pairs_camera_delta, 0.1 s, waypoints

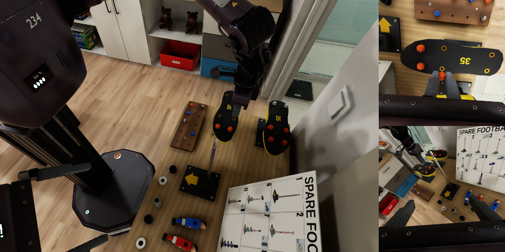R -165 128 320, 67 -6 74, 35 90 -25, 110. L 157 -50 642, 0 59 81, 30 -77 56, 14. Base. Camera 669, 0 -59 -81

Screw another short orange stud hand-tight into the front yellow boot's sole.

R: position x=+0 y=+0 z=+0 | L: position x=+0 y=+6 z=+8 rotation rx=-0.2 ry=+0.5 rz=+0.5 grip=-5 | base forward=+0 left=+0 turn_left=+0.0
